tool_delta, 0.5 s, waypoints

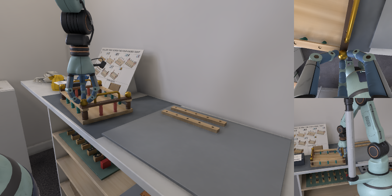R -221 186 573, 0 100 0, 36 0 -93, 26, tips 0 -21 146, 17 11 146, -19 9 147. Base. Camera 284, 1 30 96, 100 -3 0

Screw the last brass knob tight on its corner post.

R500500497499501373504t500499500i502501501m499502500 B500500500
